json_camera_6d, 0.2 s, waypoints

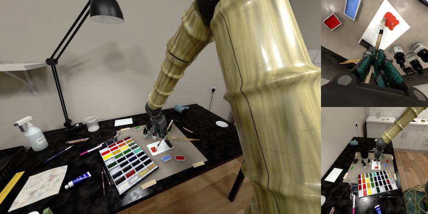R 16 174 741, 23 74 63, -74 -28 61, 10. Base. Camera 561, 0 -91 -42
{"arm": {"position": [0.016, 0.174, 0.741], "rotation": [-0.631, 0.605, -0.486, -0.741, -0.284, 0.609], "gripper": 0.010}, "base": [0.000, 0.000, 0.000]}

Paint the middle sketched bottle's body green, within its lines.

{"arm": {"position": [0.012, 0.173, 0.756], "rotation": [-0.631, 0.602, -0.490, -0.741, -0.280, 0.610], "gripper": 0.000}, "base": [0.000, 0.000, -0.001]}
